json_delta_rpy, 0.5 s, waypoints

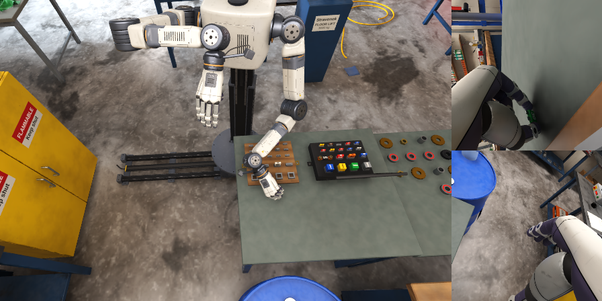R 520 18 1381, 0 0 -100, 100 0 0, 96, tips 15 -12 123, 21 106 124, 4 106 125, -13 107 122, -28 104 102. L 571 301 893, -17 69 -70, -97 -25 -1, 10, tips 14 -29 125, 15 -62 126, 7 -45 64, -10 -41 57, -22 -41 52. Base. Camera 1023 181 2019, -48 -14 -86, -21 98 -4

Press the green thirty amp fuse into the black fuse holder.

{"right": {"position": {"x": 0.9, "y": 0.6, "z": -0.3}}, "left": {"position": {"x": -0.8, "y": 2.4, "z": 2.5}, "rotation": {"roll": -0.7, "pitch": 0.4, "yaw": 0.0}, "grip": 0.22, "thumb": {"thumb_x": 1.7, "thumb_y": 6.4, "thumb_z": -0.2}, "index": {"index_x": -0.1, "index_y": -9.5, "index_z": -0.3}, "middle": {"middle_x": 0.1, "middle_y": 0.9, "middle_z": 7.2}, "ring": {"ring_x": -0.1, "ring_y": 0.9, "ring_z": 5.6}, "little": {"little_x": 0.8, "little_y": 3.1, "little_z": 5.7}}}
